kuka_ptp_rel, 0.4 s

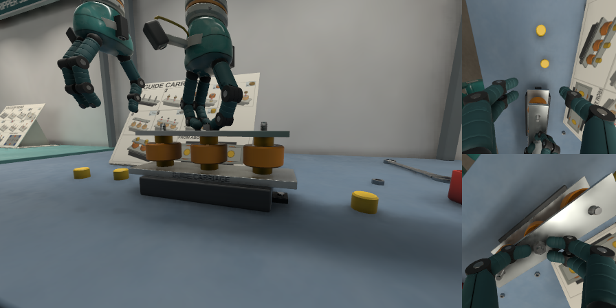R joints 127 20 -66 82 -83 100 -143, 425 129 101, 0 -1 -100, 59 81 0, 21, tips 0 -20 130, 12 19 131, -12 19 131. L joints 119 98 -66 115 -67 102 48, 426 320 154, 1 0 -100, 100 -2 1, 65, tips 0 42 146, 12 -41 147, -12 -41 147. Torso joints 370. Base. Camera 182 25 101, 95 27 -14, 27 -96 0

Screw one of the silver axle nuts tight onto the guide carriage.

R: PTP_REL {A1 -0.14, A2 -0.04, A3 0.35, A4 0.00, A5 -0.22, A6 0.27, A7 -7.08}
R: GRIP(10.8)
R: SET_thumb({thumb_x 0.0, thumb_y 4.9, thumb_z 0.0})
R: SET_index({index_x 0.0, index_y -4.8, index_z 0.1})
R: SET_middle({middle_x 0.0, middle_y -5.3, middle_z -0.1})
L: GRIP(65.7)
